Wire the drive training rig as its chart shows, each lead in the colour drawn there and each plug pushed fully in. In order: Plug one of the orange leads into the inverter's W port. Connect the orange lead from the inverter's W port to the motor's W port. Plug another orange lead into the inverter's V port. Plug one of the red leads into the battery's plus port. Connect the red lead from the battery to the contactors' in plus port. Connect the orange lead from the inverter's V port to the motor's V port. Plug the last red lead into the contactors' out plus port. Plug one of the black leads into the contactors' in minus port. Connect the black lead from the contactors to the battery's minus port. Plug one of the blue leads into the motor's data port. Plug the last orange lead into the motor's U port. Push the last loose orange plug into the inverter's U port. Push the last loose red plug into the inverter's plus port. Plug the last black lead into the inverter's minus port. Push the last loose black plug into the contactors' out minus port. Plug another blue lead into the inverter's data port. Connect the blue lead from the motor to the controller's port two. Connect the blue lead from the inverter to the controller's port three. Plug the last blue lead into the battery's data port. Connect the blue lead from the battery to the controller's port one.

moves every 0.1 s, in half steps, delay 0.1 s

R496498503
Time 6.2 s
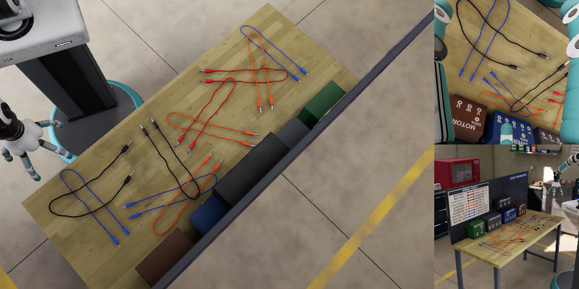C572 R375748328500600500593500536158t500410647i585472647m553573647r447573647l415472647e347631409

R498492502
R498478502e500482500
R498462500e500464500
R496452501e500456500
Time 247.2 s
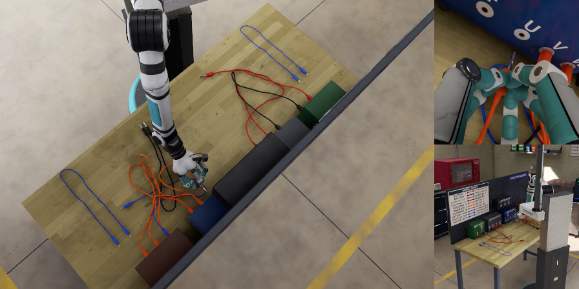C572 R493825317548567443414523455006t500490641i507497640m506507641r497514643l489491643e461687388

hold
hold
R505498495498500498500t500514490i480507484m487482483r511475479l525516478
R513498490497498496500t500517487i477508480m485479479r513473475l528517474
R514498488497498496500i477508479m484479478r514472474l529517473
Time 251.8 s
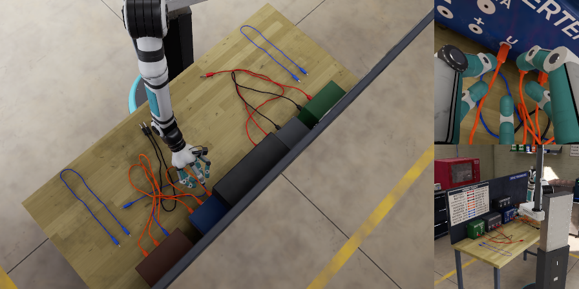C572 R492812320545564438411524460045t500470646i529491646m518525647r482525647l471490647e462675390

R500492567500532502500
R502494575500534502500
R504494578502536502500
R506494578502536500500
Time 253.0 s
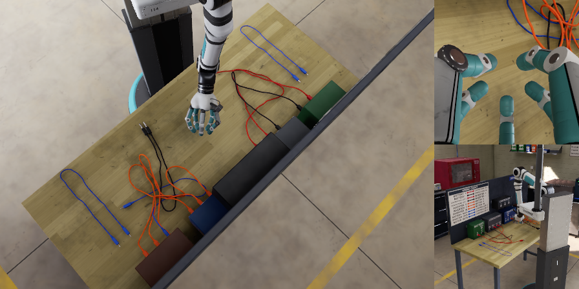C572 R495810369490567426409523534045t500470646i529491646m518525647r482525647l471490647e506667409

R513502579502536500500
R513502579502536500500
R513504579502534500500
R512504577502534500500
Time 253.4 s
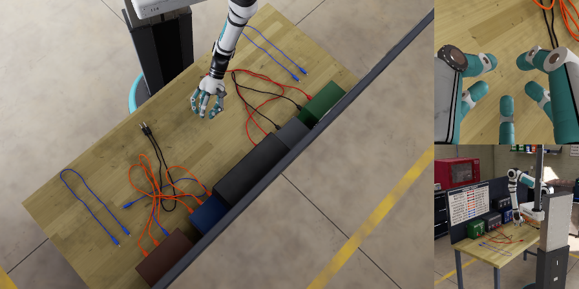C572 R498811387471568432421523557045t500470646i529491646m518525647r482525647l471490647e522667425

R512504575502534500500
R512506575504534499500
R514508575504536497500
R514508573502536498500
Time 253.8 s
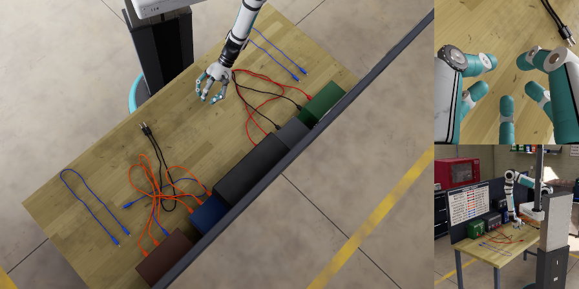C572 R500812404455568442438523575045t500470646i529491646m518525647r482525647l471490647e531667439

R513510571502536500500
R513512571502536500500
R513512569502536498500
R512514563504538497500
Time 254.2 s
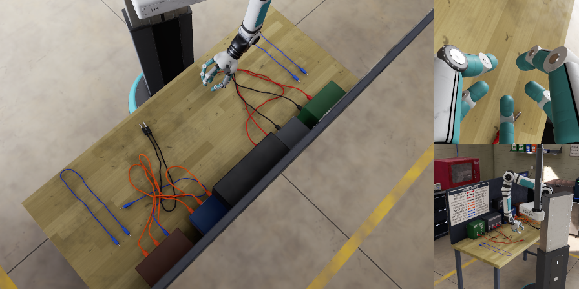C572 R503814421442569457461523589045t500470646i529491646m518525647r482525647l471490647e536669449

R511518557504538497500
R507522545502534500500
R505522534502530500500
R503518520502524498500
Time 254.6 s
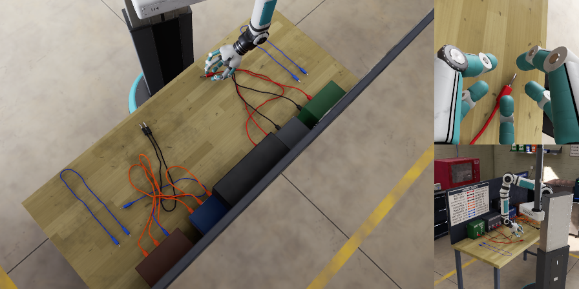C572 R506818434433570474486522596045t500470646i529491646m518525647r482525647l471490647e538673453

R502516510502516498500
R499510504500510498500
R498502500500504500500
hold
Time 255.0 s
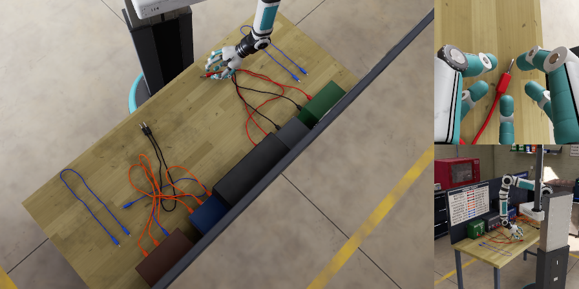C572 R507822438431571484499522598045t500470646i529491646m518525647r482525647l471490647e539676451

hold
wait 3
R496498499
hold
hold
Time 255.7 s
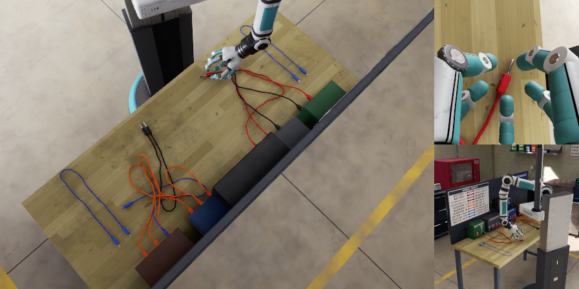C572 R506822437431571484499522598045t500470646i529491646m518525647r482525647l471490647e539676451

hold
R487506510
R479516520
R477524520
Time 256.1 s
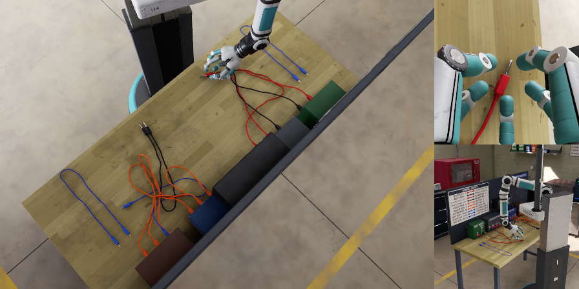C572 R505823439431571484499522598045t500470646i529491646m518525647r482525647l471490647e539677451

R482528515
R489526508500502498500
R496522503
R498518500
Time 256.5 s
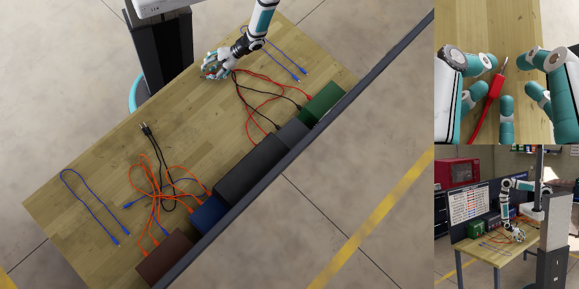C572 R502829441431571484500522598045t500470646i529491646m518525647r482525647l471490647e541682452

R498512500
R498506502
hold
R496502501r497501501l497502501
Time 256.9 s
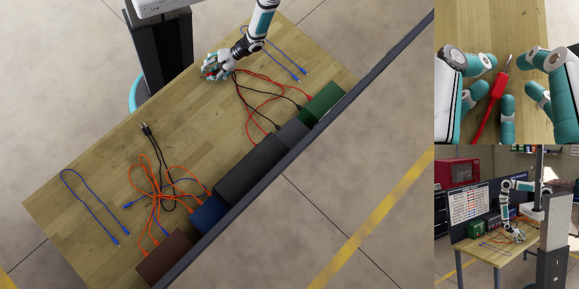C572 R502831441431571484500522598044t500470646i529491646m518525647r484524646l473489646e541685452

Rt500501500i499500500m499499500r498499501l499502501
Rt500505500i495501500m497496500r501496501l503503501
Rt500508500i492502500m495493500r503494501l506504501
Rt500510500i490503500m494491500r504492500l508505500
Rt500511500i489504500m493490500r506491500l510504500
Rt500511500i489504500m493490500r500499500l501501500
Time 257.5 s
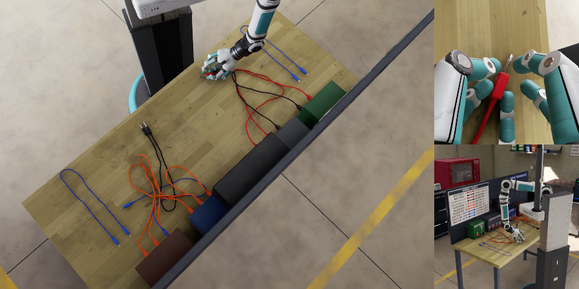C572 R502832441431571484500522598030t500477646i523492647m514519647r487519647l478492647e541685452

Rt500501498i497501497m498497497r502496497l504503497
Rt500504495i490503492m494492492r507487491l513507491
Rt500511491i482506485m489485485r513478484l524510484
Rt500516489i478507483m487482482r515475480l527512480
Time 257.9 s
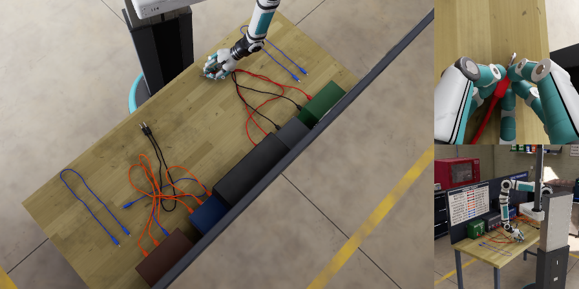C572 R502832441431571484500522598015t500485644i513496644m507510644r492517645l483492645e541685452

Rt500513491i483506486m488484485
Rt500511492i484506488r510478484l522514482
Rr510478483
hold
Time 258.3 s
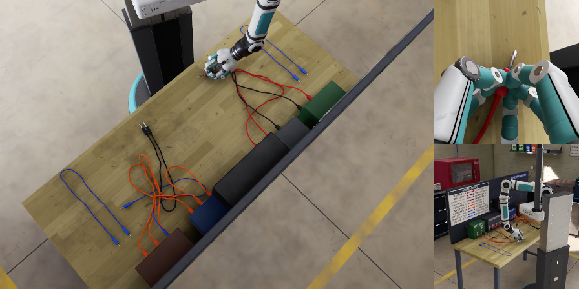C572 R502831441431571484500522598006t500489641i507497640m506507641r496513643l488491644e541685452

hold
R496488499
R493476495
R486468486
R478464475
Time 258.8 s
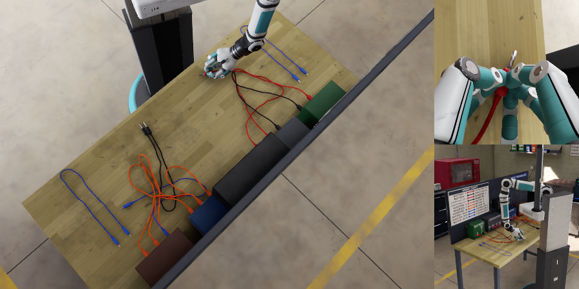C572 R501828440431571484500522598006t500489641i507497640m506507641r496513643l488491644e541683452

R465468459
R455472444500498500500
R447478433500488500500
R444486430498478502500
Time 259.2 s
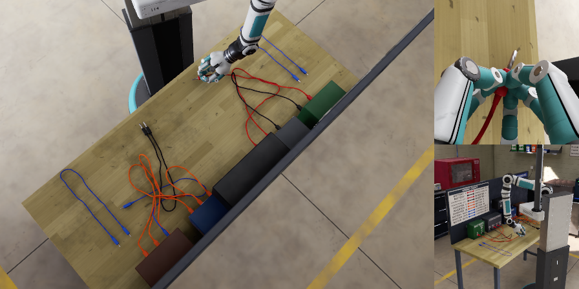C572 R493822430432571484499521598006t500489641i507497640m506507641r496513643l488491644e536676442

R448492429498474500500
R450496429498472500500
R453498431498470500500
R455500432498470500500
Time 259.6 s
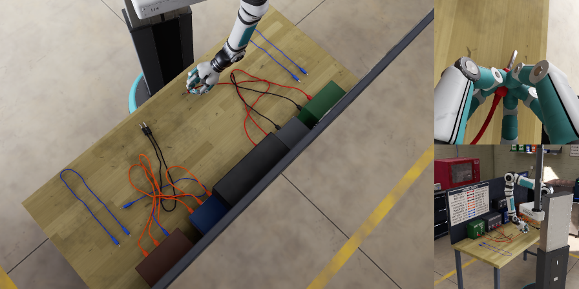C572 R482820413436571471480522596006t500489641i507497640m506507641r496513643l488491644e529674430

R459502434498468500500
R463502435498466500500
R467502434498466500500
R470502436498466500500
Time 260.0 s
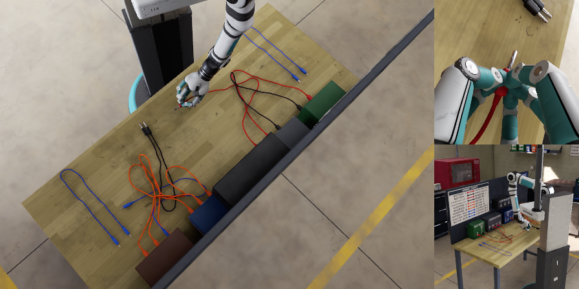C572 R474821398444571456458522588006t500489641i507497640m506507641r496513643l488491644e520675418

R474502437498466500500
R478500439500464500500
R483500442500464500500
R487500443498464498500
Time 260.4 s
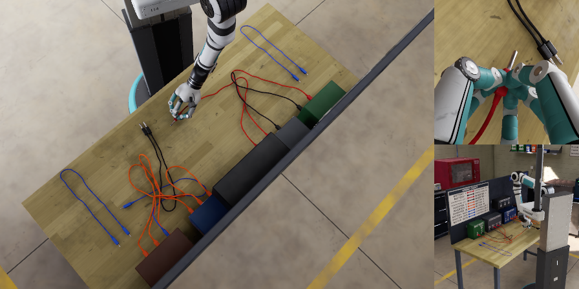C572 R469821384457571444437521575006t500489641i507497640m506507641r496513643l488491644e508677406

R489500445498464498500
R494498446498464500500
R498496448498464500500
R500496449500464498500
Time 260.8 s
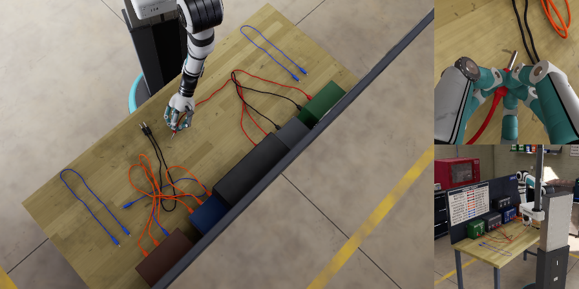C572 R469821371474570434419522555006t500489641i507497640m506507641r496513643l488491644e494677398

R502496449500464498500
R504496451498464500500
R509496454498464500500
R513494455500464498500
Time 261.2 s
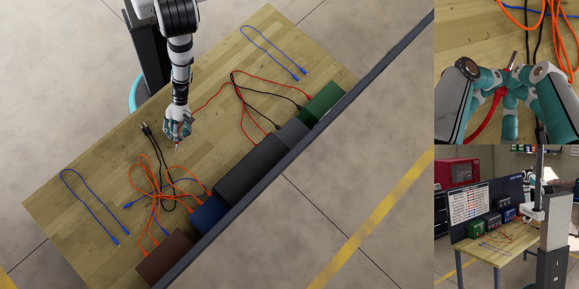C572 R470821360493570429407522531006t500489641i507497640m506507641r496513643l488491644e479676393

R517494455500464498500
R519492456500464500500
R522490458500462500500
R526490457500462498500
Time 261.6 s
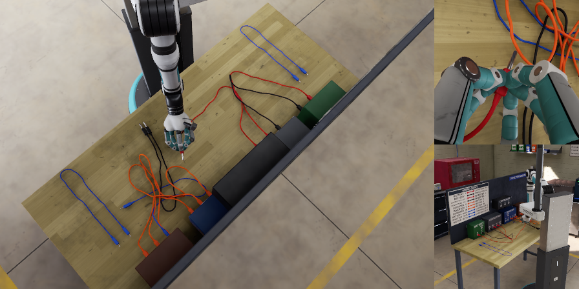C572 R475820350512570429403522505006t500489641i507497640m506507641r496513643l488491644e469675391

R530490461500464498500
R535488462500464500500
R540488461500464500500
R546490460500466498500
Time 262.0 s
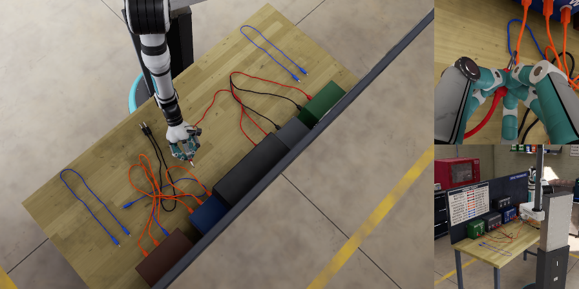C572 R483818341531570435405522477006t500489641i507497640m506507641r496513643l488490644e463673391

R554494459500468498500
R560502458500470498500
R560516460500482500500
R555528465500494500500
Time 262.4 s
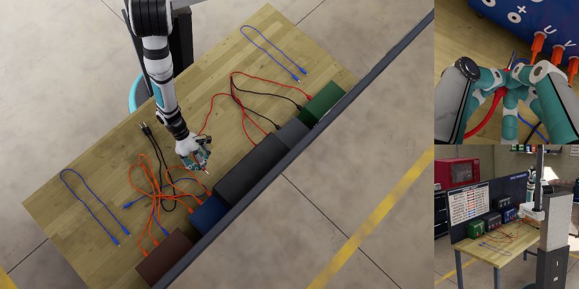C572 R496818331546569444413523457006t500489641i507497640m506507641r496513643l488491644e464675391

R538532474
R522528482
R509516493
hold
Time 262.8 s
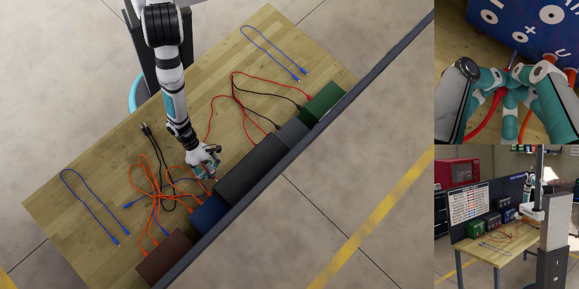C572 R504825326546569445413523456006t500489641i507497640m506507641r496513643l488491644e470683389

hold
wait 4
R500496502
hold
hold
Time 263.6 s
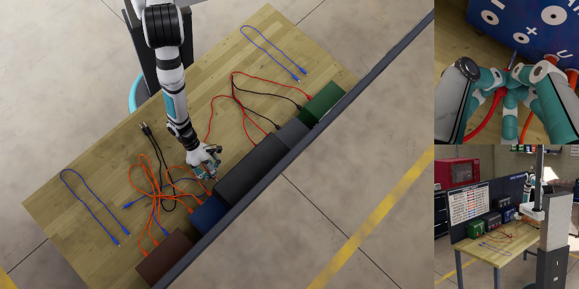C572 R504825326546569445413523456006t500489641i507497640m506507641r496513643l488491644e471684389

hold
R505498493t500516489i479507482m485480480r514473476l528516475
R512498484500498500500t500517488i477508480m484478478r514472474l529517473
R514498484t500517487i477508479m484478477r514472474l529517472
R509500491
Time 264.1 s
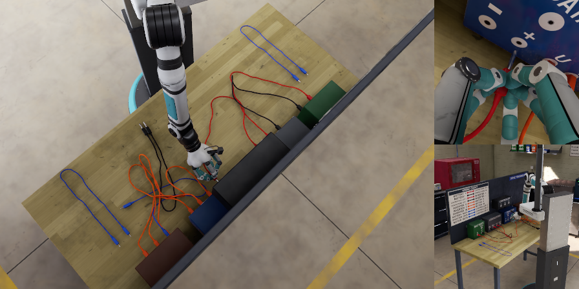C572 R506825324547569445414523455006t500490641i507497639m506507641r497513643l488490643e471684389

R507498495
R505498495
R505498495
R505498495
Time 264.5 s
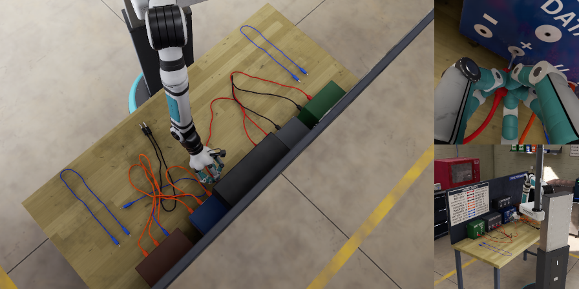C572 R508825322547569445414523455006t500490641i506498639m506507641r497513642l488491643e473685389

R509496491498500498500
R512498488
R512498488498500498500
R512498488497500496500
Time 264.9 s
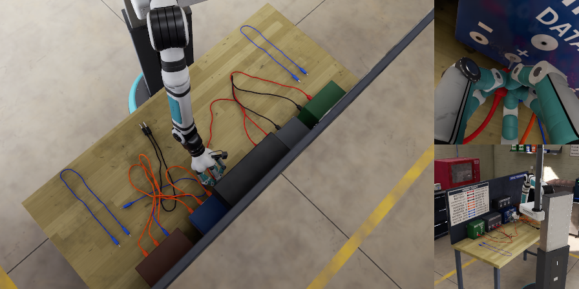C572 R510825320547569444414523455006t500490641i506498639m506507641r497513642l488491643e474686389

R512498486
R516498483498500498500i478507480
R519498481
R517496481
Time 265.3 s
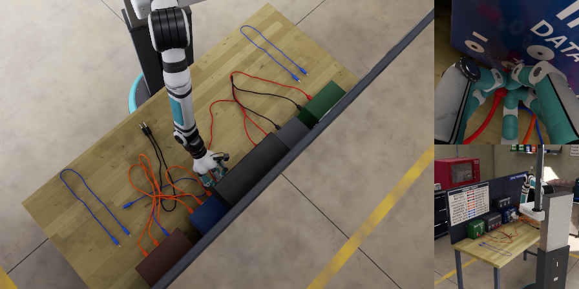C572 R512825318548567444414524455006t500490641i506498639m506508641r497513642l488491643e475688389

R512496486
hold
hold
R507496493t500509494i488504491m491488490r508484489l517509488
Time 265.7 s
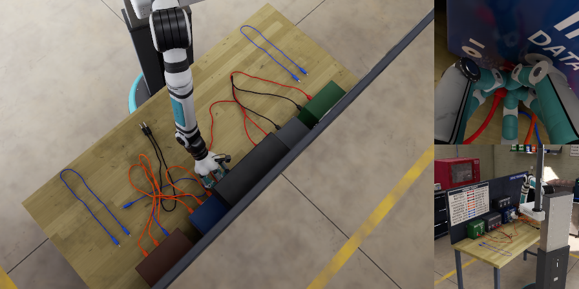C572 R513825317548568444414524455006t500490641i506498639m506508640r497513642l488491643e475688389

R502496498t500499500i499500500m500499500r500499500l501500500
R500496500i501500500m500501500r500501500l499500500
R498496502
R493494507t500501499i500500499m500500499r500499499l500500499
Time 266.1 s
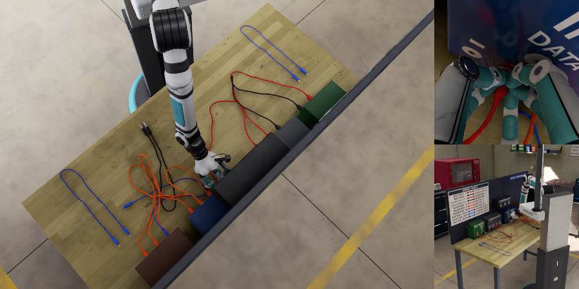C572 R513825317548567443414524455010t500488642i508497640m507509642r496516644l486490644e475688389

R488492512t500500499i500500499m500500499r500499499l500500499
R482488517t500496500i504499500m503503500r497502499l496499500
R479482522t500488503i513496504m507510503r491506501l488500501
R475470524t500486504i516495505m509512504r490508502l485500502
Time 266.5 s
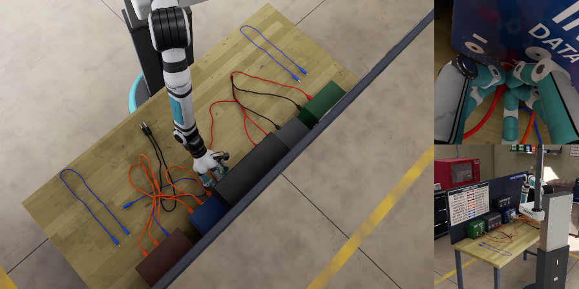C572 R511824319548567443414524455014t500486641i510497640m508511641r495517644l485489644e474686389

R474462528t500488504i514495505m507510504r491506503l489501502
R474458528t500493502i509497503m505507503r494504502
R477462524t500496501i505498502
R486476514l499500501
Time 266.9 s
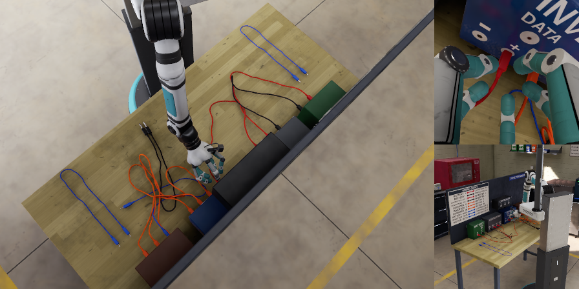C572 R505816324548567443414523455041t500471646i526491645m516523646r484524646l471490646e470677391

Ri502499501
hold
Ri501500500r499500500
R498498502
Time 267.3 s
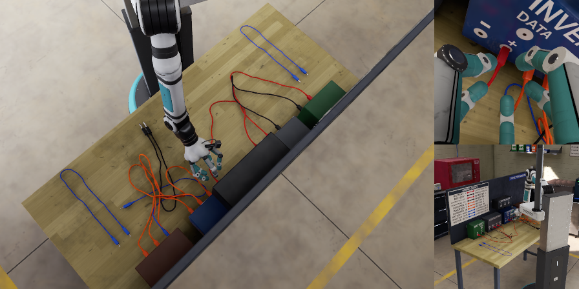C572 R504813326548567443414524455044t500469646i529490647m518524647r483525646l470490647e469674391

R491494507500504500500
R484492515500512502500
R475492524502518502500
R469490531505524503500
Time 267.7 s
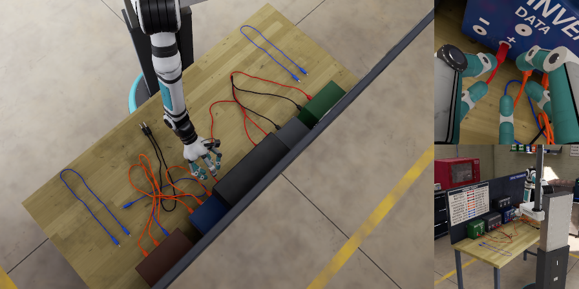C572 R502813327545567442412523459045t500469646i529490646m518524647r482525646l470490647e469672392

R459490537507528503500
R454492544507532503500
R450494544507534503500
R448494545507534505500
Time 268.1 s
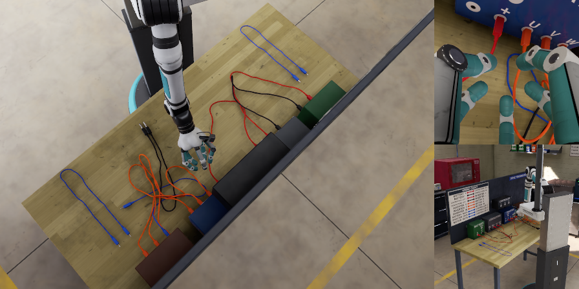C572 R493811335531571437405523479045t500469646i529490646m518524647r482525646l470490647e470667394

R448496545509534503500
R448496543509534503500
R448498543507534503500
R448500543506534501500
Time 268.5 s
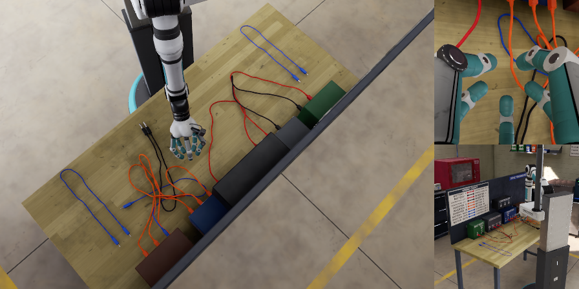C572 R481811344513575435402521505045t500469646i529490646m518524647r482525646l470490647e471662397

R448500543508534501500
R448500543508534501500
R448502543508534501500
R448504541508534499500
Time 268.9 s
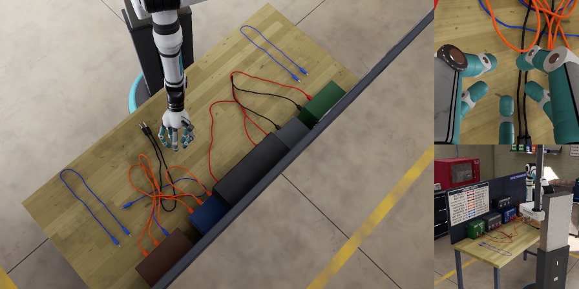C572 R470811354496579439407520531045t500469646i529490646m518524647r482525646l470490647e471660398

R448504541508534499500
R448504541508534499500
R449504538508534499500
R449506538508534497500
